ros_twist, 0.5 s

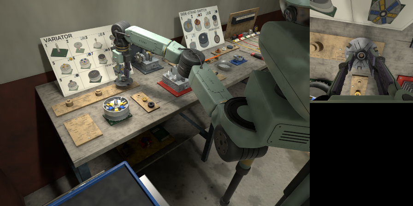R 724 -465 915, 6 -3 -100, -57 -82 0, 38. Base. Camera 405 413 1449, 13 -78 -62, -98 -18 2

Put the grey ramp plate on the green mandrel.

twist: {linear: {x: 0.000, y: -0.001, z: -0.028}, angular: {x: 0.07, y: 0.08, z: 0.00}}
gripper: {position: 0.038}
cmd_vel: {linear: {x: 0.000, y: 0.000}, angular: {z: 0.000}}
